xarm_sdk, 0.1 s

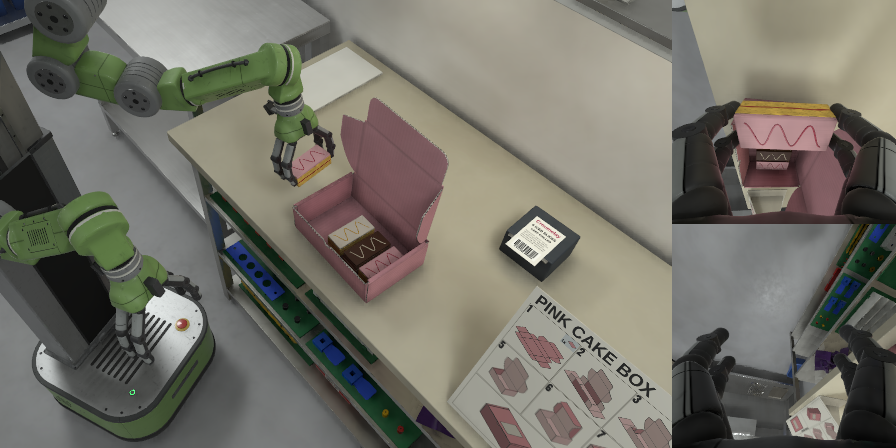R 491 -161 1047, 24 0 -97, 0 100 0, 120, tips 18 -68 147, 18 68 147, -18 68 147, -18 -68 147. L 513 318 1009, 23 -1 -97, 32 95 7, 95, tips 19 57 147, 18 -54 147, -18 -55 147, -18 56 146. Base. Camera 951 -471 1958, -25 56 -79, 90 44 2
right.set_servo_cartesian([490.7, -161.1, 1047.3, 180.0, 14.2, 179.8])
right.set_gripper_position(811)
right.move_thumb(18.4, -68.0, 146.7)
right.move_index(18.4, 68.2, 146.7)
right.move_middle(-18.4, 68.1, 146.7)
right.move_ring(-18.4, -68.1, 146.6)
left.set_servo_cartesian([512.8, 318.1, 1008.5, 176.0, 12.7, 160.5])
left.set_gripper_position(643)
left.move_thumb(18.6, 57.2, 146.8)
left.move_index(18.4, -54.2, 146.9)
left.move_middle(-18.4, -55.1, 146.7)
left.move_ring(-18.4, 56.2, 146.4)
base.move(0.0, 0.0, 0.0)

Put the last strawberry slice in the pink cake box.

right.set_servo_cartesian([490.9, -161.1, 1047.1, 180.0, 14.1, 179.9])
right.set_gripper_position(813)
right.move_thumb(18.4, -68.1, 146.7)
right.move_index(18.4, 67.9, 146.7)
right.move_middle(-18.4, 68.3, 146.5)
right.move_ring(-18.4, -68.3, 146.5)
left.set_servo_cartesian([571.0, 278.8, 1008.5, 178.2, 10.6, 156.4])
left.set_gripper_position(543)
left.move_thumb(18.6, 49.7, 147.4)
left.move_index(18.4, -40.2, 147.5)
left.move_middle(-18.4, -40.8, 147.4)
left.move_ring(-18.4, 41.1, 147.2)
base.move(0.0, 0.1, 0.0)
